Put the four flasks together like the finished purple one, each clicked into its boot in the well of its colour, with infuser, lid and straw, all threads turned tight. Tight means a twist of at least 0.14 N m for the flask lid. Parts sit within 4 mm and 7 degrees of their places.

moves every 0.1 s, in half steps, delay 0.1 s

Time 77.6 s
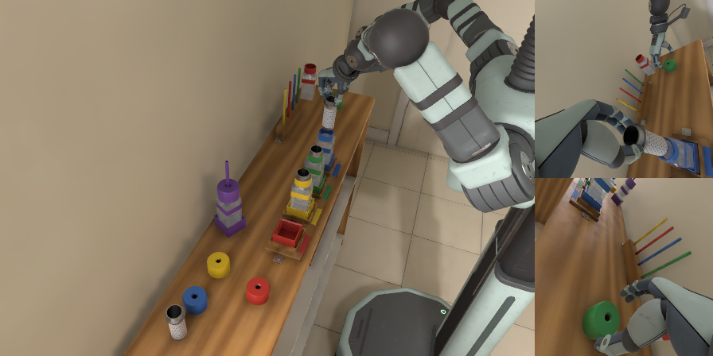C543 R563709581500600500412500453063t513502604i520577605m505578605r492534555e629620558 L542660495501600502547501412025t513481604i521442606m505443605r491464547e548579410

R500538496t500499500i500499500m500499500 L498522496
R500530496t500498500r500500501 L502532496
R502520496 L504546496
L502556496
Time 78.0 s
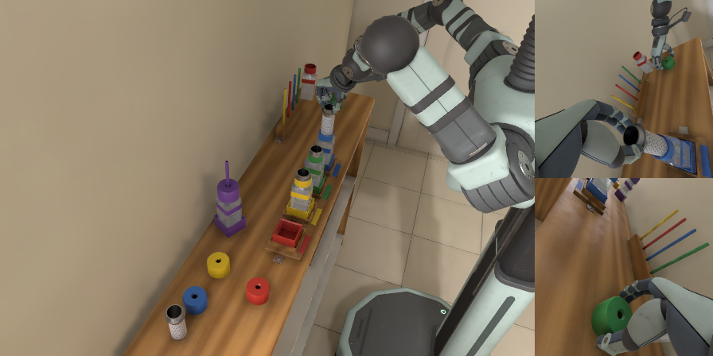C543 R563716581500600500412500453063t513502605i520576605m505577605r492534556e626624558 L542668495502600502547501412025t513481604i521442606m505443605r491464547e546582412

Ri500501500 L500558496
L500554496e480538520
R502498496 L500546498
L502532498
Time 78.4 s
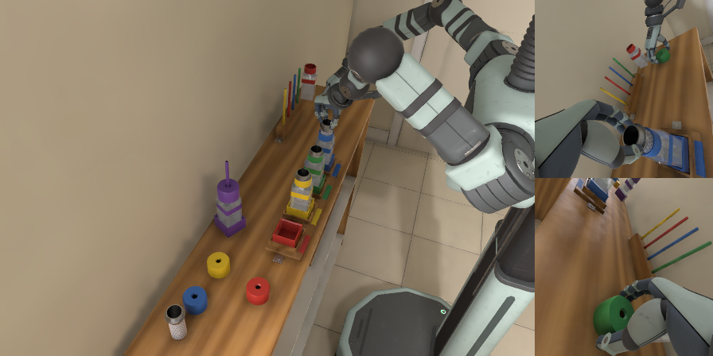C543 R563716581500600500412500453063t513502605i520577605m505577605r492534556e626624558 L542680495502600502547501412025t513481604i521442606m505443605r491464547e543589416

R502498498 L502518498
L502508496
Li498509498m501505499
L502500496
